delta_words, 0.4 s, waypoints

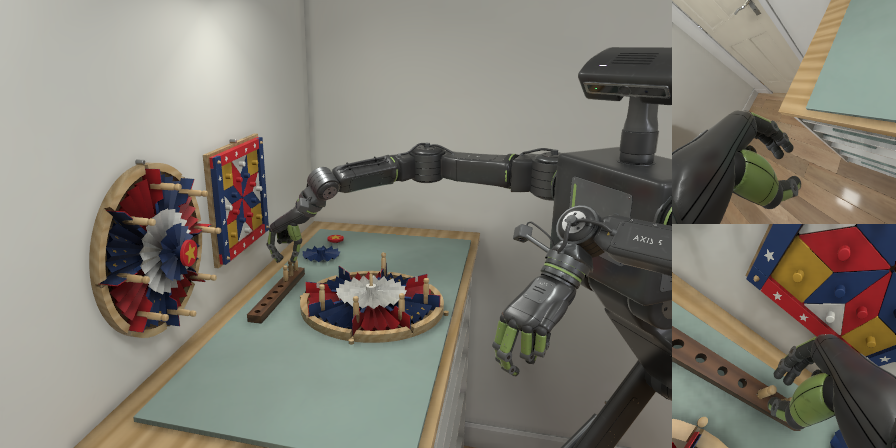R -146 561 1408, 0 100 -1, -96 0 29, 22, tips 15 28 125, 24 65 125, 6 65 125, -10 40 66, -22 39 59. L 273 504 801, -1 100 -1, 84 1 54, 30, tips 15 -24 124, 24 -69 126, 6 -69 125, -10 -40 66, -22 -39 59. Base. Camera 1511, -1 32 95, 100 3 0

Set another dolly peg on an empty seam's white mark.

R left 3 down 1 away 4 tipaway 0 close 1t500500499i500500500m500500500r500500500l500500501 L right 0 open 1t500500500m500500500r500500499l501500500 B500500500
